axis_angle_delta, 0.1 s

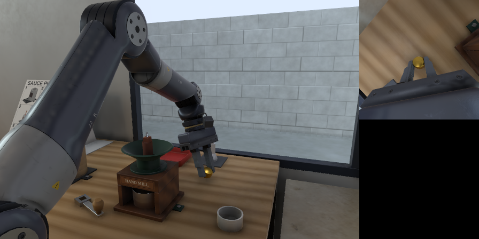R 599 -33 832, -10 -32 -94, -95 31 0, 29. Camera -46 -337 1157, 83 50 -23, 51 -86 -2

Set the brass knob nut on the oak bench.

position: 0.1 0.1 -0.4; rotation: -0.95 0.33 0.00 14.8; gripper: 1.5
